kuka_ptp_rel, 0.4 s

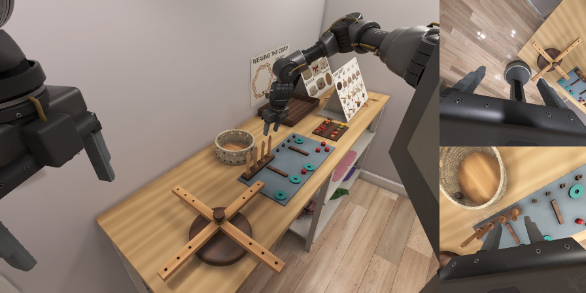R joints 95 74 -124 99 -56 -14 -25, 430 -583 975, 15 -14 -98, -68 -74 0, 48. L joints 134 14 -131 74 -78 48 139, 587 235 1352, 0 0 -100, 0 -100 0, 110. Torso joints 893. Camera 367 357 1552, 25 -78 -58, -96 -28 -5

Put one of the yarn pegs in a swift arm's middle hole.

R: PTP_REL {A1 -0.15, A2 0.42, A3 0.09, A4 -0.43, A5 0.51, A6 0.41, A7 -1.18}
L: PTP_REL {A1 0.07, A2 -0.03, A3 0.13, A4 0.14, A5 -0.04, A6 -0.04, A7 0.17}
